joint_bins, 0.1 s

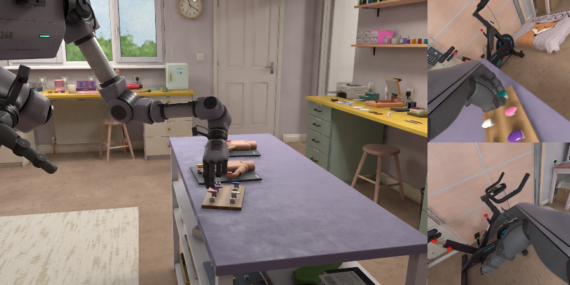R joints -15 -7 132 -48 -73 110, 390 -374 295, 78 -10 -62, -17 -98 -5, 96, tips 15 -12 123, 26 105 124, 5 106 125, -16 106 122, -40 102 103. L joints 12 19 84 57 -89 -78, 460 294 68, 1 -3 -100, -21 98 -3, 11, tips 15 -34 124, 22 -59 126, 5 -60 125, -12 -41 58, -27 -39 53. Torso joints 739. Base. Camera 843 -793 489, -31 92 -24, 95 32 0

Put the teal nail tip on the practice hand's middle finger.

128 128 128 128 128 128 255 128 128 128 128 128 128 128 128 128 128 128 128 128 128 128 121 141 134 140 133 133 0 128 128 128 128 128 128 128 128 128 128 128 128 128 128 128 128 128 128 128
